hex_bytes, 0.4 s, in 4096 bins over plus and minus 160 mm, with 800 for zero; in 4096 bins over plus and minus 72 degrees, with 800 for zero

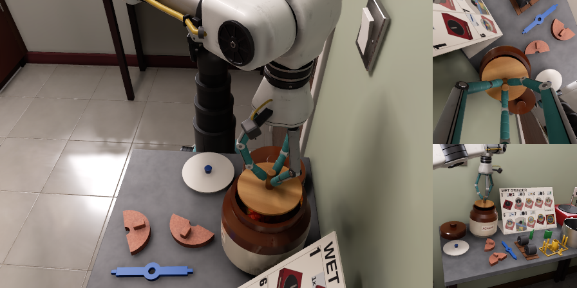R 88 467 378, 0 100 -1, -38 0 93, 11, tips 0 -11 199, 10 6 199, -11 6 199. Camera 703, -1 72 70, 100 2 0

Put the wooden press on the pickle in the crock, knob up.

8027F7A258068107FFFFF800800800800800800800800800
